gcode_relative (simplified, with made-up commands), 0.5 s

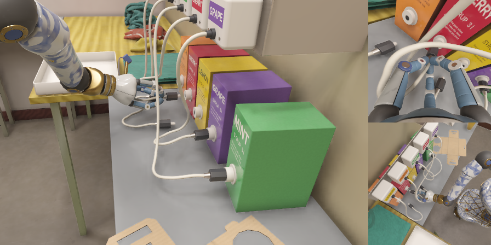R 580 457 69, 86 35 -37, 40 -91 6, 4, tips 0 -10 148, 8 4 145, -9 6 148. Camera 603 -339 474, 6 85 -53, 100 -5 4

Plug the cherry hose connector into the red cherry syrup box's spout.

G91 G1 X1.4 Y0.2 Z0.5 A0.0 B0.0 C0.0 S0.0
M100 (thumb) 0.0 1.0 0.6
M100 (index) -1.1 -0.6 -0.4
M100 (middle) -1.0 0.3 0.5
